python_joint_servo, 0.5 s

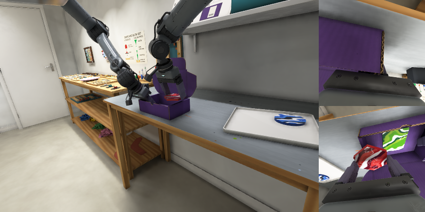R joints 56 33 -98 106 -58 -53 149, 392 -110 901, 35 1 -94, -3 100 0, 82. L joints 53 22 -124 93 -1 -69 124, 402 85 822, 64 3 -77, -4 100 0, 14. Torso joints 665. Base. Camera -108 -612 1083, 60 74 -31, 76 -65 -9
right.servo_j([0.973, 0.572, -1.715, 1.852, -1.012, -0.927, 2.593])
right.gripper.move(0.082)
left.servo_j([0.930, 0.390, -2.160, 1.623, -0.015, -1.196, 2.157])
left.gripper.move(0.014)
torso.move(0.665)
base.move(0.000, 0.000, 0.000)

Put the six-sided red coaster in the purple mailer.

right.servo_j([0.938, 0.312, -1.672, 1.671, -1.144, -0.961, 2.722])
right.gripper.move(0.072)
left.servo_j([0.935, 0.366, -2.201, 1.598, 0.024, -1.202, 2.165])
left.gripper.move(0.011)
